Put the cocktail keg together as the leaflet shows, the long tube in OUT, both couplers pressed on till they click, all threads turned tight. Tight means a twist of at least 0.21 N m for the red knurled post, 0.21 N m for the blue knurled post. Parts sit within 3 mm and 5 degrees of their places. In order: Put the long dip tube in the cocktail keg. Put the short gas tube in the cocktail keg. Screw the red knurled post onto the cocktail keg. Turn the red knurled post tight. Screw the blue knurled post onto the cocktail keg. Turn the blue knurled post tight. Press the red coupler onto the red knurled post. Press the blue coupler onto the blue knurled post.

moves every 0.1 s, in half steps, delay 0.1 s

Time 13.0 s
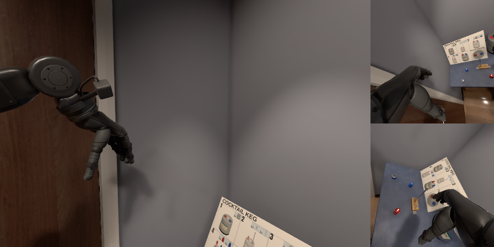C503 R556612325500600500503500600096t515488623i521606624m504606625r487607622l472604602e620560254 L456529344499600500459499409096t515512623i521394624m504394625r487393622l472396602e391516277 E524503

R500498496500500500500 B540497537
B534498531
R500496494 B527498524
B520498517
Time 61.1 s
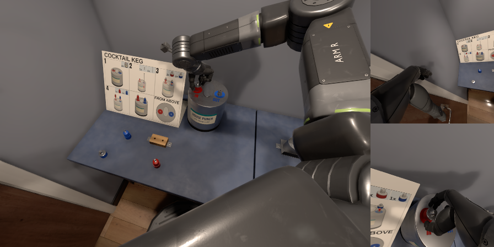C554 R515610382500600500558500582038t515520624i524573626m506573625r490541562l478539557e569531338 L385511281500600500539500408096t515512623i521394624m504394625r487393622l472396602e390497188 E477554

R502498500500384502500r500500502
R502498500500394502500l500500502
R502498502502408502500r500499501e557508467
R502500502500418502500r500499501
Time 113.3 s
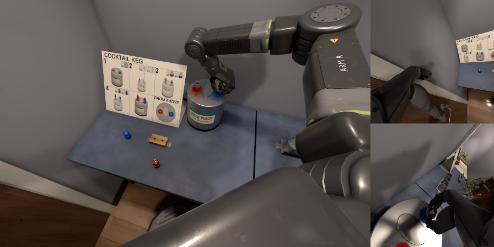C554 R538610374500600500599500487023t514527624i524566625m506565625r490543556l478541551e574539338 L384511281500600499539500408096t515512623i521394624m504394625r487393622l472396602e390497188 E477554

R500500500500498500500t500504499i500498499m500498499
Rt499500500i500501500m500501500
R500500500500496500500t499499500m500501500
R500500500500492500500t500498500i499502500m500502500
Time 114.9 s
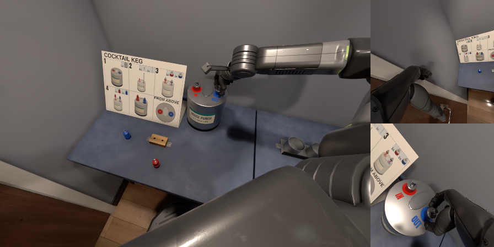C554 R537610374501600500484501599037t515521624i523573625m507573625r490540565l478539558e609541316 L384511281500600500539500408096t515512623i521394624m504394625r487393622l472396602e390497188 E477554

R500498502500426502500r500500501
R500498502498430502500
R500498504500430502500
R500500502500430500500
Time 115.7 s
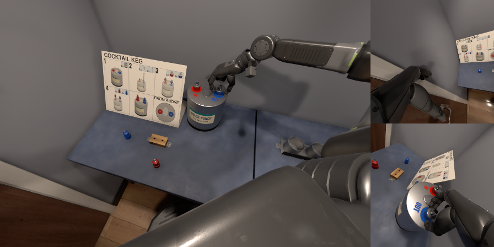C554 R538610374501600500406501534037t515521624i523573625m507573625r490540566l478539559e612544314 L384511281500600500539500408096t515512623i521394624m504394625r487393622l472396602e390497188 E477554

R500500502500408500500e448500554
R498500500500392498500
R498498500500380500500
R498498500498378500500e403504571
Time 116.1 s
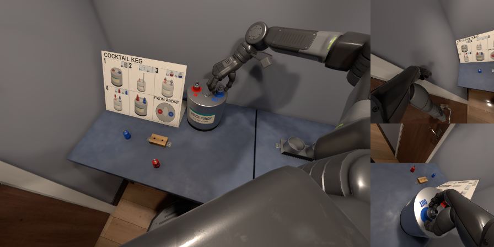C554 R538610374501600501405501469037t515521624i523573625m507573625r490540566l478539559e601544324 L384511281500600500539500408096t515512623i521394624m504394625r487393622l472396602e390497188 E477554

R498500500498378498500
R498498500500380498500e400492553
R500500498500380498500
R502496500502380498500
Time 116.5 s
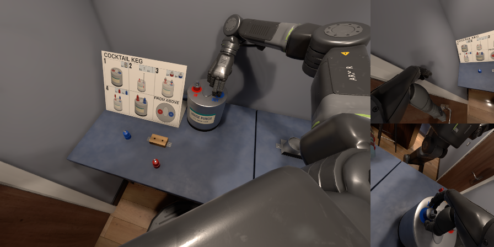C554 R537610374499600500462499407037t515521624i523573625m507573625r490540566l478539559e582545336 L385511281500600499539500408096t515512623i521394624m504394625r487393622l472396602e390497188 E477554

R502498498502394496500e449490518
R502498500502416496500
R504498500500448496500
hold
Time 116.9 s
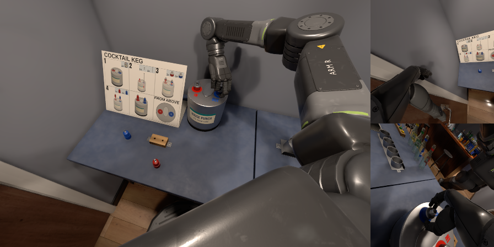C554 R537610374500600500536500407037t515521624i523573625m507573625r490540566l478539559e571543339 L385511281500600499539500408096t515512623i521394624m504394625r487393622l472396602e390497188 E477554

hold
R502498500502500500500
hold
Rt500503500i500497500m500496500
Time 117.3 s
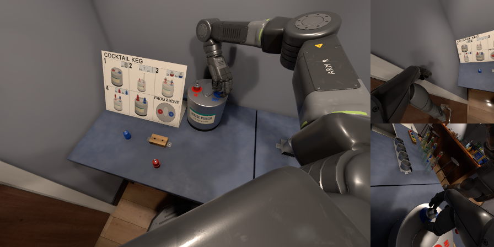C554 R538610374500600500544500410037t515521624i523573625m507573625r490540566l478539559e570543339 L385511281500600499539500408096t515512623i521394624m504394625r487393622l472396602e390497188 E477554

Ri500496500m500495500
Rt500503500i500496500m500495500
Rt500503500i500496500m500495500
Ri500496500m500495500
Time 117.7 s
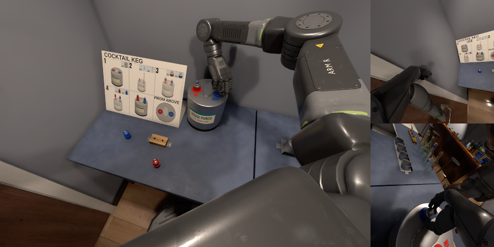C554 R538609374500600500544500410030t515524624i523569625m507569625r490540566l478539559e570543339 L385511281500600499539500408096t515512623i521394624m504394625r487393622l472396602e390497188 E477554

Rt500503500i500496500m500495500
Rt500500501i500501500m500499499
Rt500506499i500498499m499497498r500501499l501500499
Rt501513497i499495499m499495498r500500497l501500497
Rt501515496i499493499m500493498
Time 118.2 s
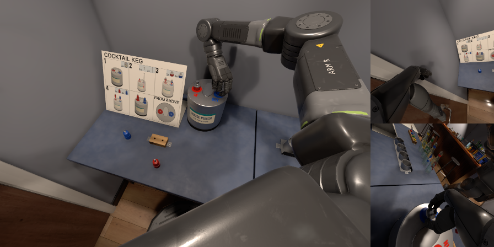C554 R538609374500600500544500410026t515526624i524567625m506566625r490540565l479539559e570543339 L385511281500600499539500408096t515512623i521394624m504394625r487393622l472396602e390497188 E477554

R500500500500510500500r500500497l501500497
R500500500500538500500t502514496i499492498m500491497r500500497l501500498
R500500500500568500500r500500497l500500498e518508493
R502500500500596502500r500500497l500500498
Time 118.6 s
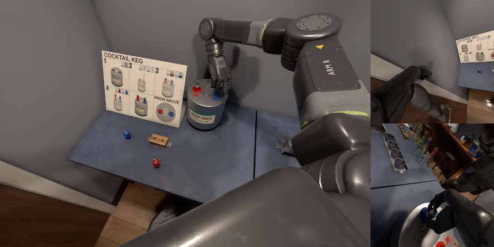C554 R538610375501600500527500404024t515527624i523566625m507565625r490540561l479539555e571544340 L385511281500600500539500408096t515512623i521394624m504394625r487393622l472396602e390497188 E477554

R502500502500612502500e557508477
R502500502500620502500r500501497l500501498
R502500502500620502500e590498456 Le500500502
R504500502500622502500
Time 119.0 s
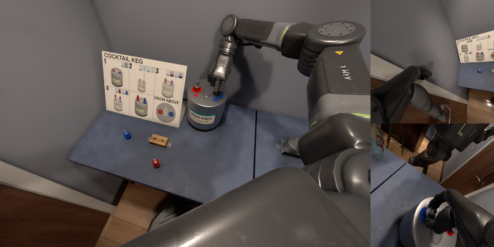C554 R537610375500600500450500413024t515527624i523566625m506565625r491540558l479540553e581546336 L384511281500600500539500408096t515512623i521394624m504394625r487393622l472396602e390497188 E477554

R504500502500620502500r499501499l500501499
R504500502502620500500e595496426
R504500502502616500500
R502500500502600502500i499492498r500501499l500501499
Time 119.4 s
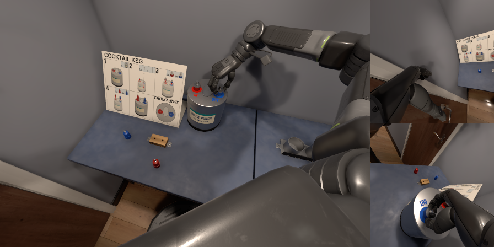C554 R538610375501600500402500482024t515527624i523566625m506565625r490541557l478541552e601545324 L384511281500600500539500408096t515512623i521394624m504394625r487393622l472396602e390497188 E477554

R502500500502588502500
R504500500502580500500e534494456
R502500500502574500500
R502500500502570500500
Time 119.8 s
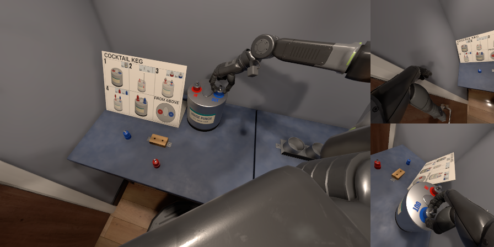C554 R538610375500600500410500543024t516527624i524566625m506565625r490542556l478542551e612544313 L384511281500600500539500408096t515512623i521394624m504394625r487393622l472396602e390497188 E477554

R502500500500568500500
R502502500500570500500e508514494
R502502500500574500500
R502500500500576500500
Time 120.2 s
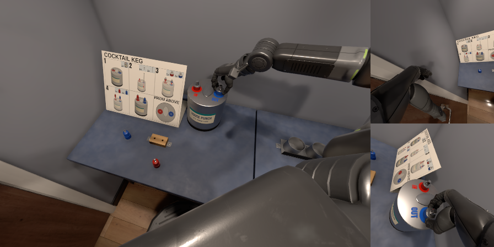C554 R538610375499600501441499581023t516527624i524566625m506565625r490542556l478542551e615544310 L385510281500600500539500408096t515512623i521394624m504394625r487393622l472396602e390497188 E477554

R502500500500584500500t500514497r500501500
R502500500500594500500
R500500500500606500500
R500502500500614500500
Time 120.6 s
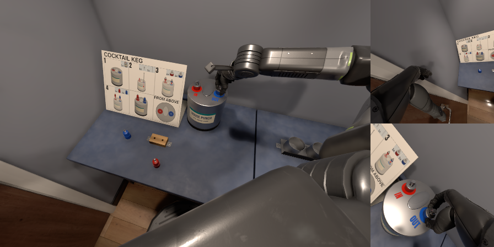C554 R538609375499600501500499600024t516527624i524566625m507564625r490543556l478542551e611545315 L385510281500600500539500408096t515512623i521394624m504394625r487393622l472396602e390497188 E477554

R500502500500618500500
R502500500500622500500e407496572
R500502498498622500500t501516496m500493498
R500502498498622500500e410498552 Le500498498
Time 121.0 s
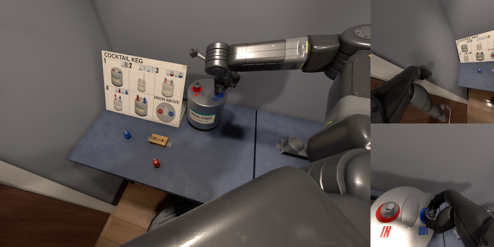C554 R538610375499600502575499566024t515526624i524565625m506564625r490543556l478542551e594545329 L385511281500600500539500408096t515512623i521394624m504394625r487393622l472396602e390497188 E477554

R500502498498614500500e418476540
R500500498498596500500e429464529
R500500498498570500500e453470516
R500500500498536500500
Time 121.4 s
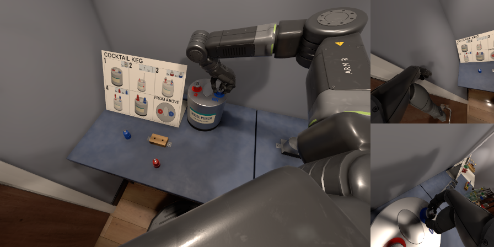C554 R538610374500600501600500497024t514526624i524565625m507564625r490543556l478542551e578541337 L385511281500600499539500408096t515512623i521394624m504394625r487393622l472396602e391497188 E477554

hold
hold
Rt502513497i499494499m499494498
R502500500500498500500t501506499i500498499m500497499
R502500500500496500500t500499500i500501500m500501500
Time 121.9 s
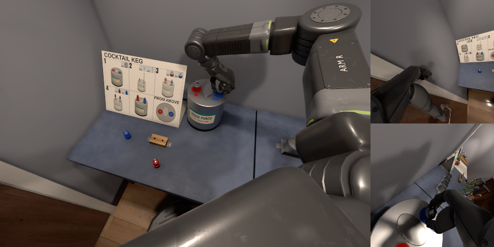C554 R538610374501600501599499487024t514526624i524565625m507565626r490543556l478542551e574539338 L385511281500600499539500408096t515512623i521394624m504394625r487393622l472396602e390497188 E477554

R502500500500492500500t500499500
R502500500500470500500t500498500i500502500m500502500e512486493
R500500500500442500500t500498500i500502500m500502500
R500498500500410500500t500496500i500504500m500505500
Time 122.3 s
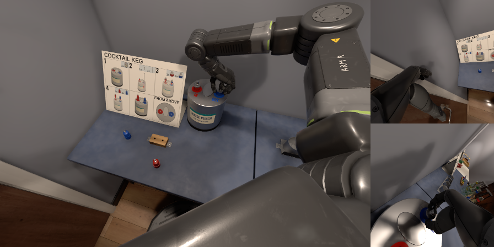C554 R538610374501600501600499497028t514524624i524567625m507566626r490543556l478542551e575538337 L384511281500600499539500408096t515512623i521394624m504394625r487393622l472396602e390497188 E477554

R500498500500392500500t501496500i500505500m500507500r500498504l500499501
R502496498500384500500r500499504l501498505e580488456
R500498498500380500500t501499500r500499507l500498504
R500498498500380500500r500499505l501499506e601526433
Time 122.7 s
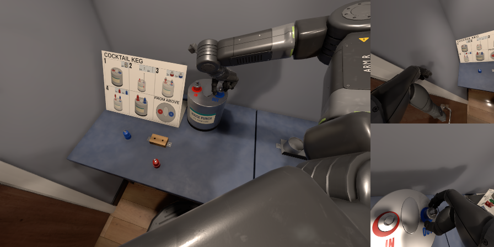C554 R538610374500600501577499564037t515520624i524572625m507573626r490541559l478541552e588536332 L385511281500600499539500408096t515512623i521394624m504394625r487393622l472396602e390497188 E477554

R502498500500382502500r500499505
R502498502502390502500r500500502l501500504
R502498502502396502500r500500502l500500502
R500498500502406500500
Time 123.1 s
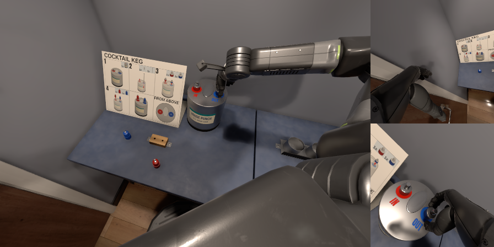C554 R537610374500600500503500600038t515520624i524573625m507574626r490540565l479539559e607541319 L384511281500600500539500408096t515512623i521394624m504394625r487393622l472396602e390497188 E477554

R500498502500418502500e528506463
R500498502500426502500
R502498504500432502500
R500500502500434500500
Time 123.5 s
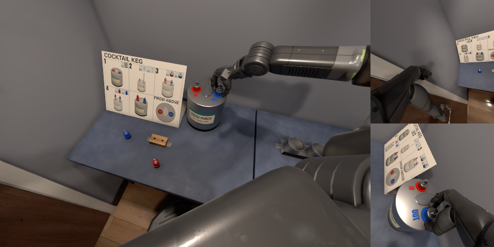C554 R538610374500600501444499583038t515520624i524573625m507574626r490540566l479539560e614543311 L384511281500600500539500408096t515512623i521394624m504394625r487393622l472396602e390497188 E477554

R500498502500434500500e498512506
R500498502500432500500
R500500502500428500500
R498498502500420500500
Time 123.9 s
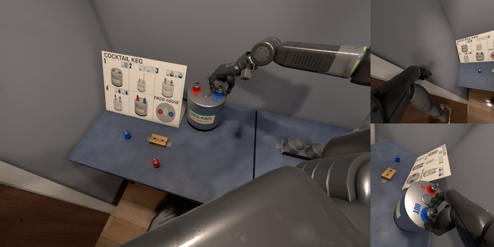C554 R538610374500600500412500548038t515520624i524573625m507574626r490540566l479539560e614545311 L384511281500600500539500408096t515512623i521394624m504394625r487393622l472396602e390497188 E477554

R498498500500414500500
R498498500500402500500e445498559
R498500500500390500500
R498498502500382500500
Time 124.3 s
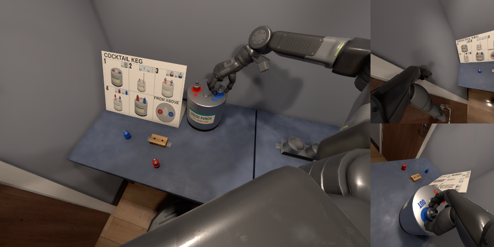C554 R538610374500600500401500488038t515520624i524573625m507574626r490540566l479539560e605545320 L384511281500600500539500408096t515512623i521394624m504394625r487393622l472396602e390497188 E477554

R498498500500380500500e403504573
R498498500500378498500
R498498498500378496500e402498553
R500500498502380496500
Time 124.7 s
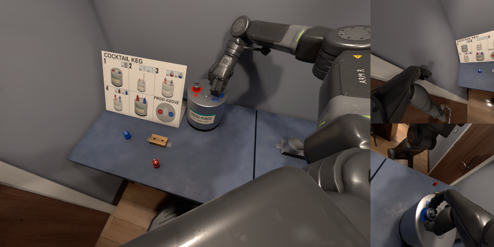C554 R538610374498600500443499418038t515520624i524573625m507574626r490540566l479539560e587546333 L385511281500600499539500408096t515512623i521394624m504394625r487393622l472396602e390497188 E477554

R502498500502380496500e427490529
R502498500500396496500
R502498500500414496500
R504498500502448498500e484486505
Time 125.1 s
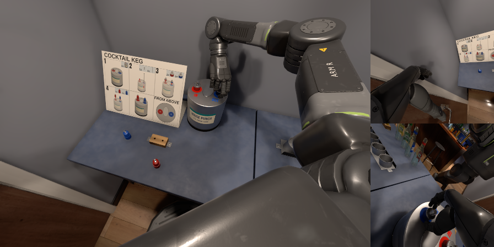C554 R537610374499600500522500402038t515520624i524573625m507574626r490540566l479539560e572545339 L385511281500600499539500408096t515512623i521394624m504394625r487393622l472396602e390497188 E477554

R502498500502478498500
hold
hold
R502498500500500500500
